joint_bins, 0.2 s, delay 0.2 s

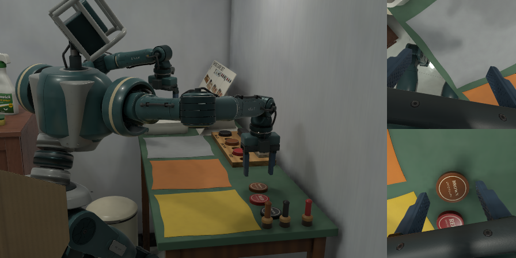R joints 61 114 -69 110 99 -80 -47, 255 -549 57, 1 1 -100, 71 -71 0, 69. L joints 98 6 -80 87 -82 102 -97, 414 -45 155, 0 0 -100, 0 -100 0, 110. Torso joints 257. Base. Camera -925 -1114 584, 79 54 -29, 57 -82 1

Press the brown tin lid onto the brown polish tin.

128 128 128 128 128 128 128 159 128 128 128 128 128 128 128 255 128 128 128 128
